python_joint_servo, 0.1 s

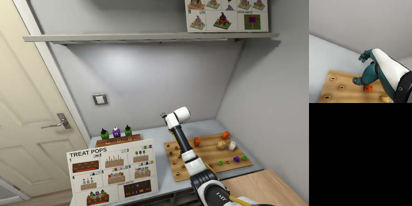R joints 25 19 90 0 -80 26, 552 -407 183, 2 -3 -100, 87 -49 3, 63, tips 15 8 125, 24 85 126, 7 85 125, -10 40 66, -22 39 60. Torso joints 456. Base. Head -23 33. Camera 74 -40 759, 77 -33 -55, -40 -92 0
arm.servo_j([0.439, 0.337, 1.562, 0.008, -1.404, 0.458])
arm.gripper.move(0.063)
arm.move_thumb(0.015, 0.008, 0.125)
arm.move_index(0.024, 0.085, 0.126)
arm.move_middle(0.007, 0.085, 0.125)
arm.move_ring(-0.010, 0.040, 0.066)
arm.move_little(-0.022, 0.039, 0.060)
torso.move(0.456)
base.move(0.000, 0.000, 0.000)
head.move(-0.409, 0.574)

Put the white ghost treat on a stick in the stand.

arm.servo_j([0.328, 0.510, 1.599, 0.131, -1.368, 0.573])
arm.gripper.move(0.062)
arm.move_index(0.024, 0.085, 0.125)
arm.move_middle(0.007, 0.086, 0.126)
arm.move_little(-0.021, 0.039, 0.060)
